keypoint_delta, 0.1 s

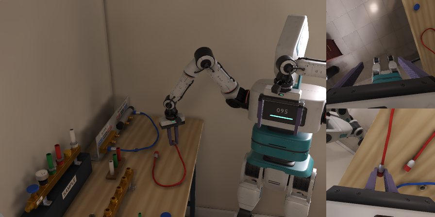R 34 951 1562, 6 99 12, -96 9 -27, 23. L 434 642 1145, 0 100 0, -88 0 47, 128. Camera 1010, -1 43 90, 100 3 0

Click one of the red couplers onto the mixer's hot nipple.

R453493552476505477523500482 L500500500500500499500500499
